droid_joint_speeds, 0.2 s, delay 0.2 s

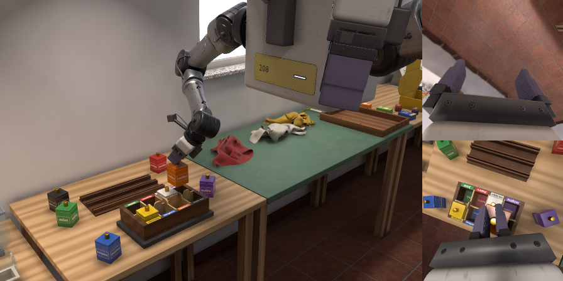R joints -22 65 -47 137 -14 -96 -52, 179 -385 225, 35 -54 -77, -84 -54 0, 14. L joints -9 119 19 113 -65 77 -22, 428 420 670, 19 -2 -98, -77 -62 -13, 94. Torso joints 582. Camera 797 691 785, -54 -76 -37, -81 58 0

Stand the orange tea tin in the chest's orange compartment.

[0.08, -0.20, -0.07, -0.30, -0.09, 0.14, -0.04, 1.00, 0.00, 0.00, 0.00, 0.00, 0.00, 0.00, 0.00, 0.00, 0.000]
